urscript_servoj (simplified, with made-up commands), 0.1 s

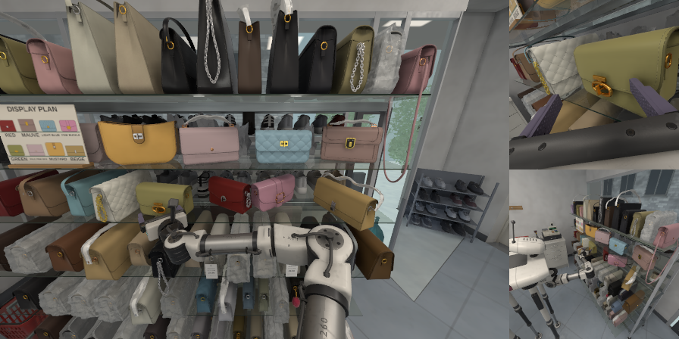R joints 32 103 -93 117 1 -44 -77, 797 339 1176, 76 65 0, 65 -76 0, 102. Torso joints 660. Base. Head 0 17. Camera 263 0 1497, 96 0 -29, 0 -100 0
servoj([0.5632, 1.8056, -1.6210, 2.0471, 0.0241, -0.7697, -1.3482])
rq_move(18)
set_torso([0.660])
set_base([0.000, 0.000, 0.0000])
set_head([-0.0005, 0.2992])

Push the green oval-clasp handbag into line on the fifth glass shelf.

servoj([0.5606, 1.7927, -1.6273, 1.9740, 0.0101, -0.6999, -1.3497])
rq_move(17)
set_base([0.000, 0.000, 0.0002])
